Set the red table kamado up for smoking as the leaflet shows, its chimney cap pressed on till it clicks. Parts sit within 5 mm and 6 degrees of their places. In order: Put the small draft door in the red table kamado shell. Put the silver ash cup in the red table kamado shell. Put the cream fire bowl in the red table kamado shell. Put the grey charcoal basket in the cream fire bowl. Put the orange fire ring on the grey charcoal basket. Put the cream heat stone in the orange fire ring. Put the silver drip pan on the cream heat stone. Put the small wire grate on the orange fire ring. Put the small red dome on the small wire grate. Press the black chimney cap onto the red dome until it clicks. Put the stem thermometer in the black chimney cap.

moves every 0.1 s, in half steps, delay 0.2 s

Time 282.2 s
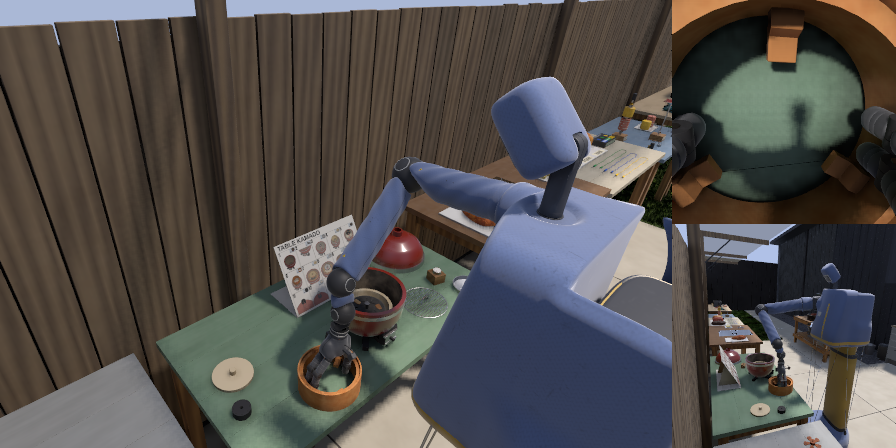C531 R500795488487599489422483439122t500427679i515570680m485572680e563647570

Rt500479493i500529491m500523493
Rt500476490i500530488m500523491
Rt500475489i500532487m500525490
Rt500472488i500534485m500527489
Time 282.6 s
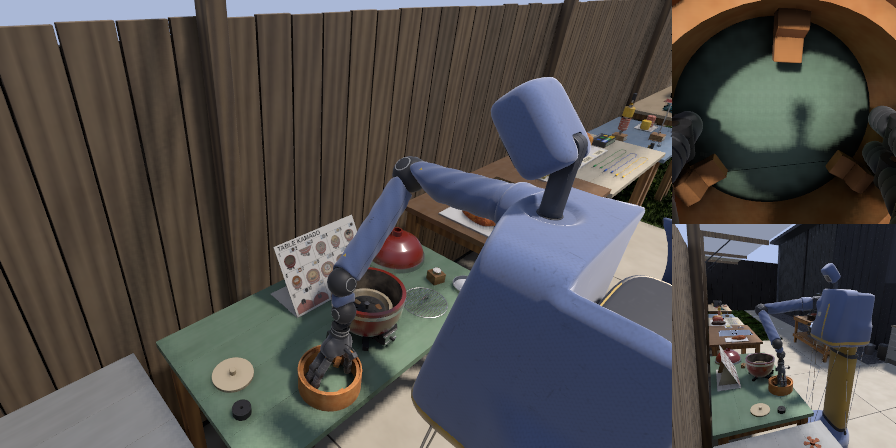C531 R501795489487599490422483439129t500424682i515575683m485576682e564647570

Rt500471487i500537484m500530488
Rt500470485i500539482m500532486
Rt500468484i500541480m500534485
Rt500466483i500543479m500536484
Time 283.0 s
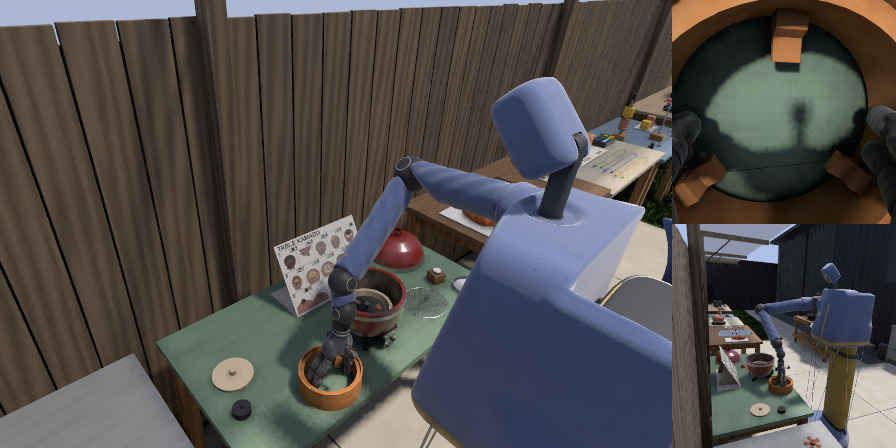C531 R501795489487599489422483439129t500423681i515574683m485576682e564647571

Rt500466483i500547477m500539482
R500494497t500465483i500549476m500542481
R500492497t500465482i500552474m500544479
R500488497t500464481i500554472m500546478
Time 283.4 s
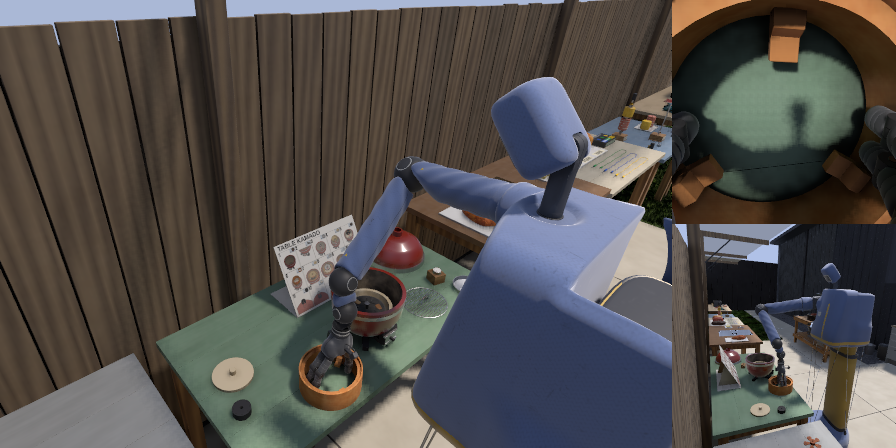C531 R501795489486598489422482439129t500422680i515572682m485574682e565647571

R500484497t500463480i500556470m500548476
R497480497t500462479i500557469m500550474
R497480497t500461479m500552472
R500482497t500461479m500554471
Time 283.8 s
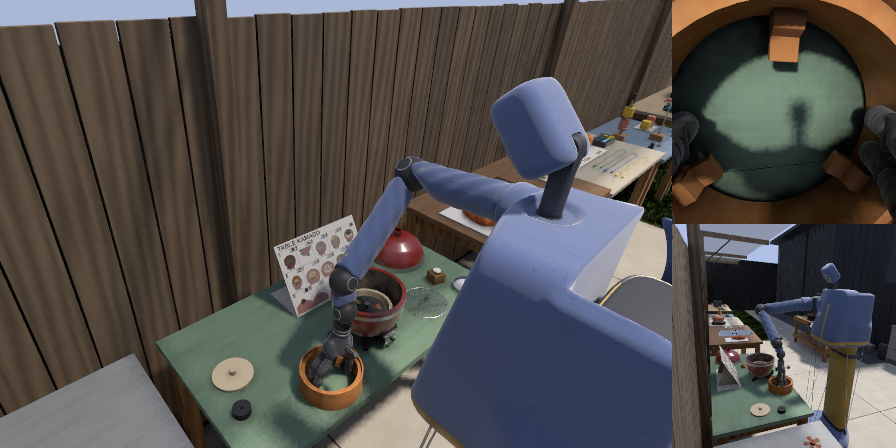C531 R501794489486598489422482439129t500421680i515572682m485574682e565646571

R500482497t500460479m500555470
Rm500555470
Ri500556469
Rm500555470
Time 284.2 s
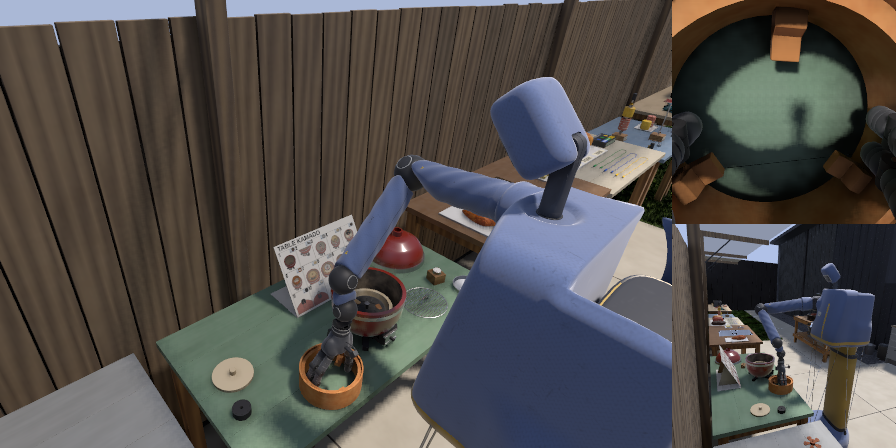C531 R501792488486598489422482439125t500427680i515574682m485575681e565645571

hold
Rt500455479
hold
hold
R502488499t500455479
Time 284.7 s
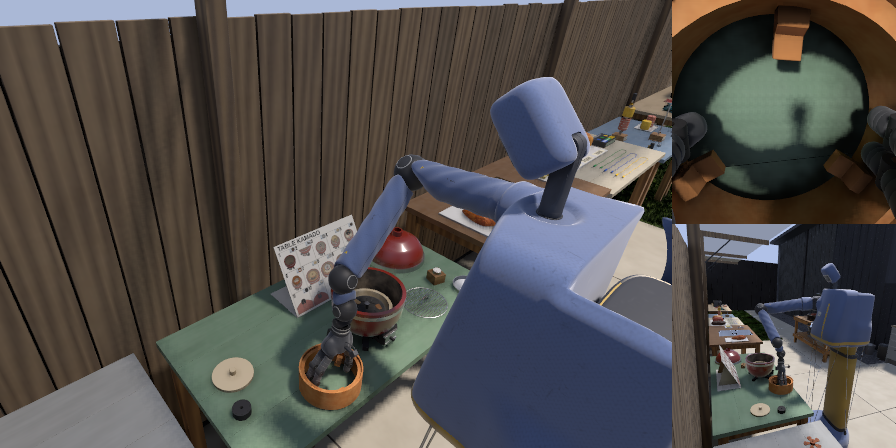C531 R501792489486598489422483439125t500427680i515574682m485575681e565645571

R502486499
R500484497
R500482497
R499478498t500461479
R500476500
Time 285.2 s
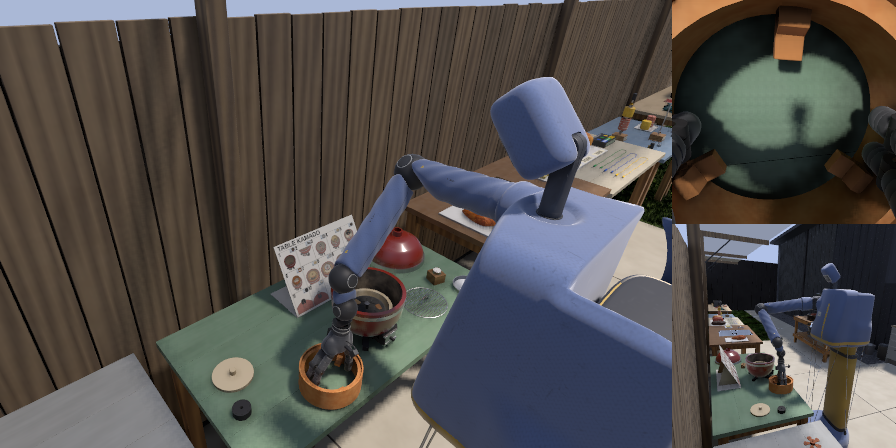C531 R501791488486598489422482439129t500423680i515575681m485576681e565645571

R502478499
R502482499t500456479e498482501
R500484497e497486500
hold
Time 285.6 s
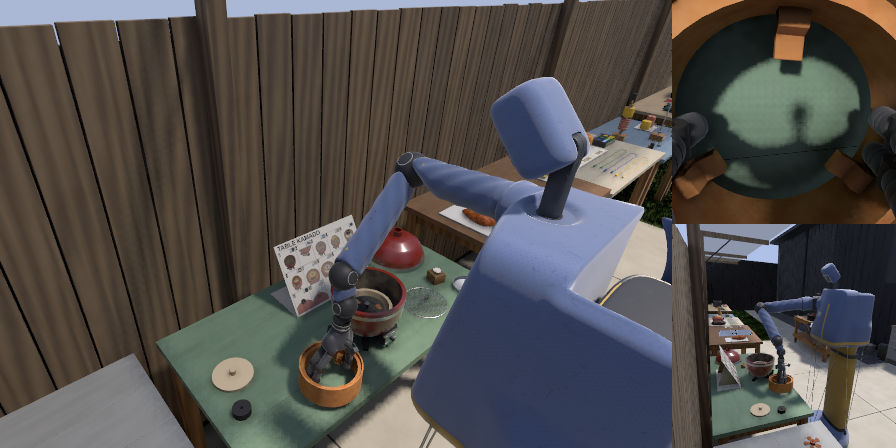C531 R501789489486598489422482439124t500429680i515575681m485576681e565643572

Rt500455479
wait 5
R502492499t500454478
R502498499
R500504497
